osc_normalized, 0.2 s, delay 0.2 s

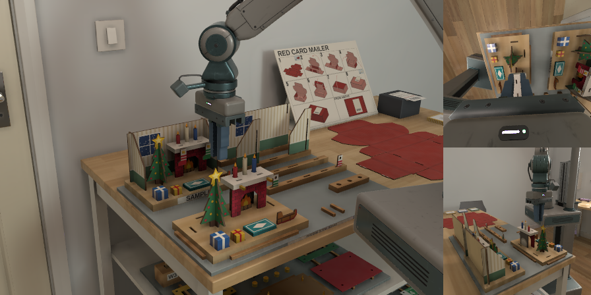R 307 461 185, 0 0 -100, 95 32 0, 13. Camera -576 711 549, 90 -26 -36, -27 -96 1

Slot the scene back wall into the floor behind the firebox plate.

[0.249, -0.149, 0.007, 0.000, 0.000, 0.000, 0.71]
